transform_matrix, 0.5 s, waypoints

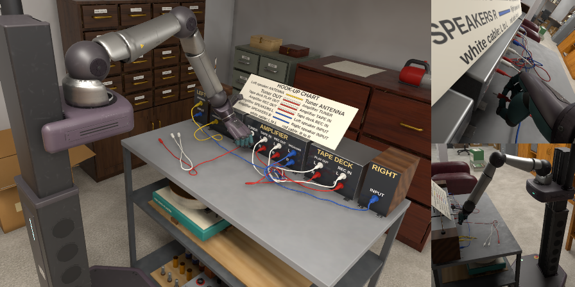R 655 -90 25, 24 0 -97, 0 -100 0, 0, tips 18 35 106, 19 56 108, 7 45 63, -10 43 56, -22 42 51. Base. Camera -348 -902 697, 64 62 -46, 72 -69 6
matrix: 0.970 -0.004 0.244 0.655 -0.004 -1.000 -0.001 -0.090 0.244 0.000 -0.970 0.025; gripper: 0.000; thumb: 0.018 0.035 0.106; index: 0.019 0.056 0.108; middle: 0.007 0.045 0.063; ring: -0.010 0.043 0.056; little: -0.022 0.042 0.051
base: 0.000 0.000 0.000

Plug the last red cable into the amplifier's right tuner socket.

matrix: 0.974 -0.012 0.228 0.678 -0.011 -1.000 -0.003 -0.091 0.228 0.001 -0.974 0.025; thumb: 0.019 0.042 0.102; index: 0.020 0.050 0.105; ring: -0.011 0.043 0.056
